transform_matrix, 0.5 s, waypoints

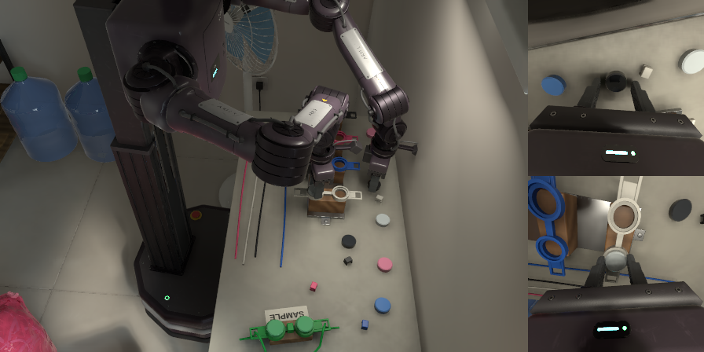R 403 -96 86, 0 0 -100, 36 -93 0, 35. L 560 11 25, 0 0 -100, -15 -99 0, 50. Base. Camera 425 -903 1057, -13 64 -76, 98 19 -1
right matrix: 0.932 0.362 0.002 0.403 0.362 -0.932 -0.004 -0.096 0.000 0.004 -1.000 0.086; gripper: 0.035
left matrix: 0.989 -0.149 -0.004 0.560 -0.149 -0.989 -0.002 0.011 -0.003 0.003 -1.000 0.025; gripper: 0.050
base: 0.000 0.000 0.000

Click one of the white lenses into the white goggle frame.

right matrix: 0.934 0.358 -0.001 0.403 0.358 -0.934 0.004 -0.096 0.000 -0.004 -1.000 0.087; gripper: 0.047
left matrix: 0.989 -0.146 -0.002 0.561 -0.146 -0.989 -0.002 0.011 -0.002 0.002 -1.000 0.018; gripper: 0.010
